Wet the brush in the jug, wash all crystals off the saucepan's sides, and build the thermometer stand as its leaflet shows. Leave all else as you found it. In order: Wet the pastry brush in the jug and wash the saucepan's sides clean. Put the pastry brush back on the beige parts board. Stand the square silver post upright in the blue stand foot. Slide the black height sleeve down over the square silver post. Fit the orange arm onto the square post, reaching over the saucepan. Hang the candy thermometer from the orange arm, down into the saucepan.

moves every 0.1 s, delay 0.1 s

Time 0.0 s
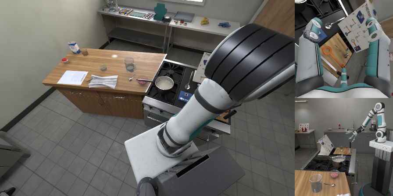C556 R613642365523557579595503470158t500410647i585472647m553573647r447573647l415472647e541529284 E475556

hold
Ri502499499l498499499
Ri510497495l490497495
Ri519494489l481494489
Ri518494489l482494489
Ri516495489l484495489
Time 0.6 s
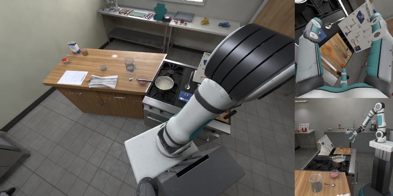C556 R613643365523557579595503470158t500410647i601467639m553573647r447573647l399467639e541529284 E475556

Ri512496490l488496490
Ri507498494l493498494
Ri505499496l495499496
hold
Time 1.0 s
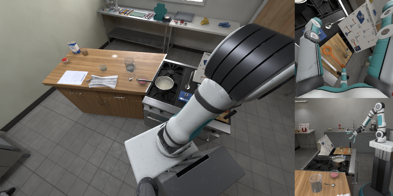C556 R613643365523557579595503470158t500410647i612464630m553573647r447573647l388464630e541529284 E475556

R493501507499496500500t500504500m498497500r502497500
R483503517497491499500t500507500m496494500r504494500
R472505528495485497500t500510500m494492500r506492500
R461506536493479496500t500510500m494491500r506491500
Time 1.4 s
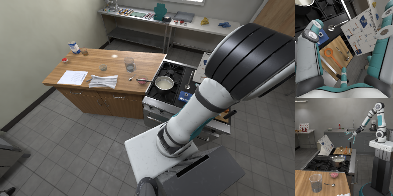C556 R606644372514560579599499483150t500417647i613464629m549567647r451567647l387464629e542529286 E475556

R454508539492475496500t500509500m494491500r506491500
R450508538492474495500t500507500m494491500r506491500
R448508535492474494500t500505500m493491500r507491500
R446509531492473493500t500505500m493491500r507491500
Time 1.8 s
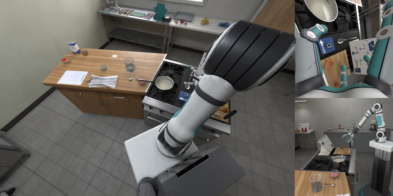C556 R583648389490570571597492522126t500427647i613464629m541556647r459556647l387464629e543530293 E475556

R444509529493473491500t500506500m493491500r507491500
R443509527494472490500t500507500m493491500r507491500
R442508525494472490500t500508500m493491500r507491500
R442508523495472489500t500509500m493491500r507491500
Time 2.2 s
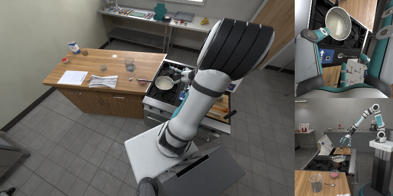C556 R558653400474579555577483561103t500435647i613464629m533546647r467546647l387464629e541532301 E475556

R441507521496473488500t500509500m493491500r507491500
R440506519497473487500t500509500m493490500r507490500
R439505517499473486500t500508500m493490500r507490500
R438504515500473486500t500509500m493490500r507490500
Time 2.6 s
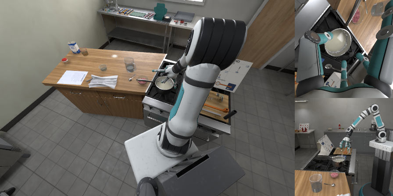C556 R531656409472587540541474587077t500446647i613464629m525535647r475535647l387464629e535534309 E475556

R437503513501473487500t500510500m493490500r507490500
R437501511503474487500t500511500m493491500r507491500
R438500509504475488500t500512499m496495499r504495499
R438499507505476488500t500512499m497496499r503496499
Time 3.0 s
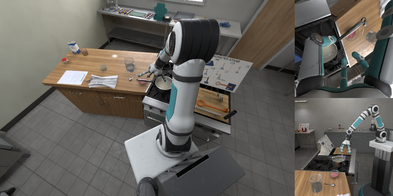C556 R503657414477592532498467594052t500459647i613464629m518525647r482525647l387464629e526536315 E475556

R437498505506477489500t500511500
R436497503507478490500t500501500
R438496500507478491500t500506497i497500503m495493497r505493497l503500503
R441495498508480492500t500502500i500499500m500499500r500499500l500499500
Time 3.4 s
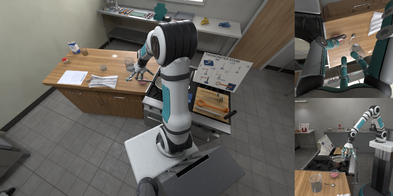C556 R475657416481592534460462583042t500467646i613464629m516522646r484522646l387464629e515539317 E475556

R450495496507484494500t500504501m501501501
R463496495505488496500i501500499l499500499
R479497497503492498500t500502499m499499500r501499500
Rt500502500m500501500r499501501
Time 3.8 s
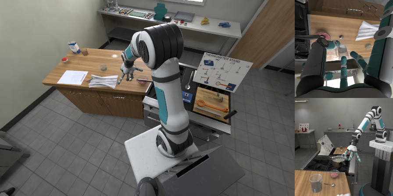C556 R458655415481591537442459570040t500471647i613463629m516522647r484522646l387463629e509540317 E475556

R501499500
Rm501501500
hold
hold
R502499499
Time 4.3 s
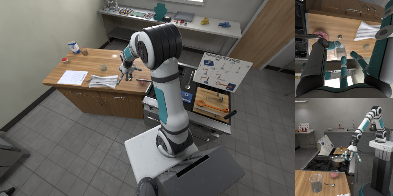C556 R458655415481591537442459570040t500472647i613463629m516523646r484522647l387463629e509540317 E475556

R503498499
R503498499
hold
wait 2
B500500497
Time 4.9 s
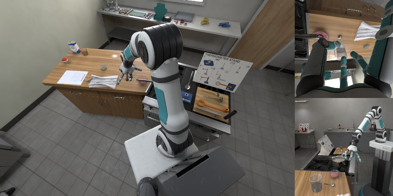C556 R458655415481591537442459570040t500472647i613463629m516523646r484522647l387463629e509540317 E475556

B500499491
B499499482
B498498472
B498497463
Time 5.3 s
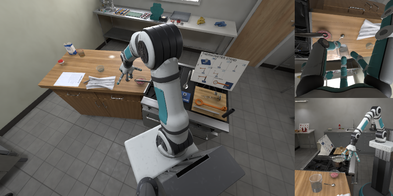C556 R458655415481591537442459570040t500472647i613463629m516523646r484522647l387463629e509540317 E475556

B498496456
B497496448
B497496441
B497496435
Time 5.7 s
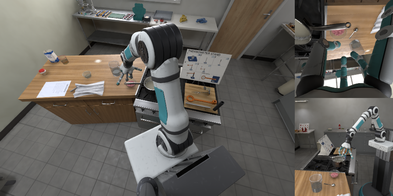C556 R458655415481591537442459570040t500472647i613463629m516523646r484522647l387463629e509540317 E475556

B496495431
B496494427
B496494423
B496495421
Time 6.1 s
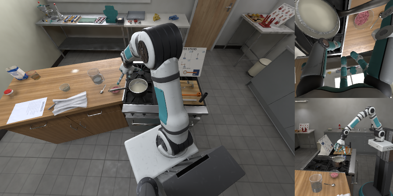C556 R458655415481591537442459570040t500472647i613463629m516523646r484522647l387463629e509540317 E475556

B495495420
B495494420
B496494421
B496495424
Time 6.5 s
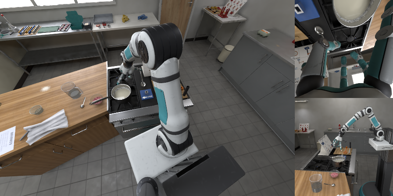C556 R458655415481591537442459570040t500472647i613463629m516523646r484522647l387463629e509540317 E475556

B496495428
B496495432
B497495437
B497496443
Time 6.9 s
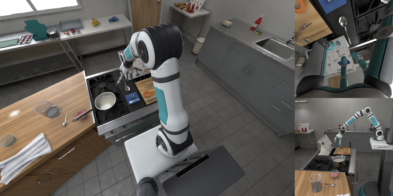C556 R458655415481591537442459570040t500472647i613463629m516523646r484522647l387463629e509540317 E475556

B498496451
B498497458
B498498466
B499498475
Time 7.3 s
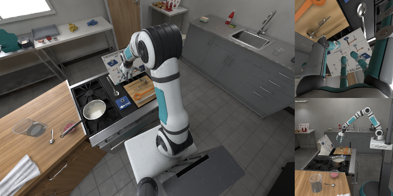C556 R458655415481591537442459570040t500472647i613463629m516523646r484522647l387463629e509540317 E475556

B499499485
B500500494
hold
hold
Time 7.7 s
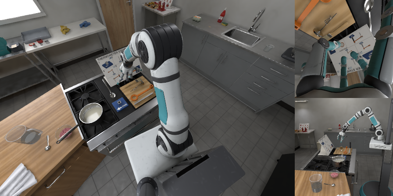C556 R458655415481591537442459570040t500472647i613463629m516523646r484522647l387463629e509540317 E475556

hold
hold
E501500
E516498
E545495
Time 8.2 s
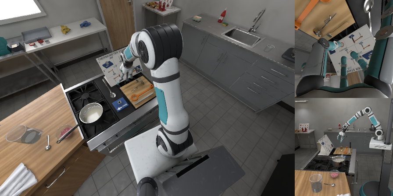C556 R461655416481591538443459571040t500472647i613463629m516523646r484522647l387463629e510540317 E475556

E577491
E600488
E604488
E587490
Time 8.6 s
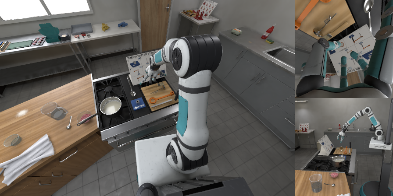C554 R531656416496591542473459587040t500472647i613463629m516523646r484522647l387463629e541541306 E497553

E555494
hold
hold
hold
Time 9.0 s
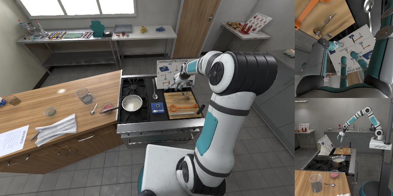C552 R566657407504591542490459591040t500472647i613463629m516523646r484522647l387463629e555541297 E508552

hold
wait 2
R498514506495501501500
R494529514490501503500
R491543518487501504500
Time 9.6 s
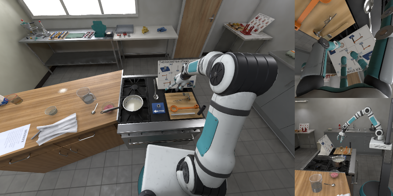C552 R565661409504593537491464593040t500472647i613463629m516523646r484522647l387463629e555546305 E508552

R490549517487502504500
R491550513489502503500
R493545509493501502500
R497537506497500501500
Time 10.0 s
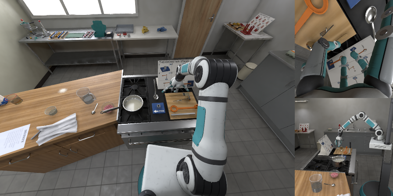C552 R561683415500598519495481598040t500472647i613463629m516523646r483522647l387463629e555563321 E508552

R500528504
R501515502
R501504500
hold
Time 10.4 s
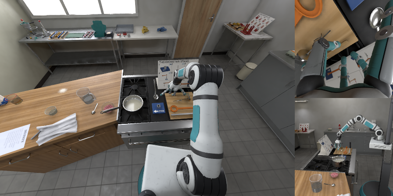C552 R560693417499598517495483598040t500472647i613463629m516523646r483522647l387463629e555569325 E508552

hold
hold
hold
hold
R503510505496500500500t500501500r501499500
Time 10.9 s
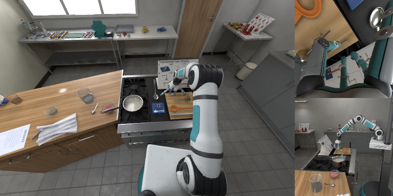C552 R560693417499598518495482598040t500472647i613463629m516523646r483522647l387463629e555569325 E508552

R505521512492500499500t500505498i498501502m498497499r503497498l502501502
R507527516490501499500t500502500i499500500m499499500r501499500l501500500
R507526516491501500500t500502499r501498499
R506524511494500500500t500499501i501499499r500500501l499499499
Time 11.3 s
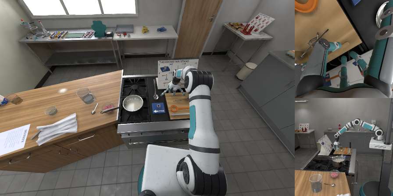C552 R563704423500600504496496600035t500475646i611464630m515521646r485521646l389464630e557587334 E508552

R505521506496500500500
R504518502i501500500l499500500
R503516500
R502509499
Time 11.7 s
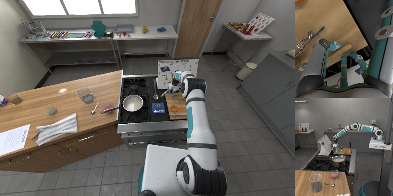C552 R564713425500600500496500600036t500474647i613463629m515522646r485521647l387463629e557598338 E508552

hold
Rr499501500
Rt500499500
Rt500502500m499499500r501499500
R501500499500500500500t500505500m498496500r503496500
hold
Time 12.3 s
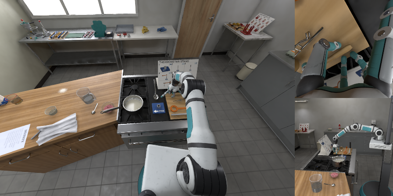C552 R564713425500600500496500600035t500475647i613463629m515521646r485520646l387463629e557598338 E508552

Rt500505500m497496500r503496500
Rt500505500m497496500r503496500
Rt500505500r503496500
Rt500505500m497496500r503496500
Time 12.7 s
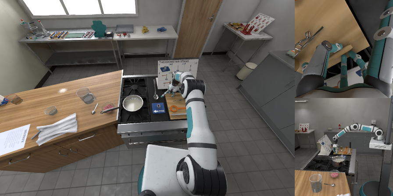C552 R565713426500600500496500600023t500482647i613463629m512517647r489516647l387463629e557598338 E508552

Rt500505500m497496500r503496500
R500501498t500499500m497496500r500500499
Rt500505497m498497498r503496497
Rt500515491i497501502m493490493r508488492l503501502
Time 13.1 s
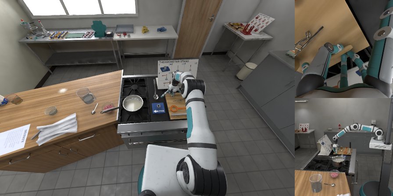C552 R564713426500600500496500600018t500483647i613463629m510514647r490514647l387463629e557598338 E508552

Rt500524484i494502505m489484487r512482487l506502505
R501498498t500526482i494502505m488482486r513481486l506502505
R501484499t500525483i494502505r511481487l506502505
R500468499i494502505m491482488l506502505
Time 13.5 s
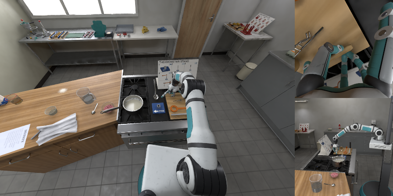C552 R565711425500600500496500600013t500486646i607465634m507513645r493513645l393465634e557596337 E508552

R500457496503500500500i494502505r509480487l506502505
R501453492506500499500i494502504m492482488l506502504
R502454486509500499500i494502504l506502504
R502459481513500499500i494502504l506502504
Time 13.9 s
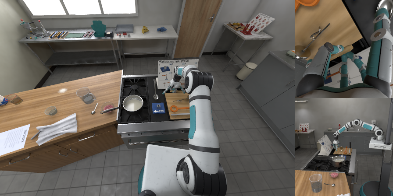C552 R565692423501600509496491600013t500486646i599468640m507513645r493513646l401468640e557577330 E508552

R502460477516500498500i494502504m493482488l506502504
R502458475517500498500
R502461476516500499500i497501501m493481488r508479486l503501501
R503467479514500499500
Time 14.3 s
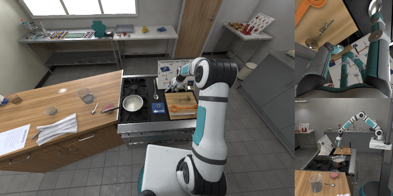C552 R565674414503594533495467594013t500486646i594470644m507513645r493513645l406470644e556553312 E508552

R502479487510500499500
R501491494i497501501m494481488l503501501
hold
Ri496501502r507479487l504501502
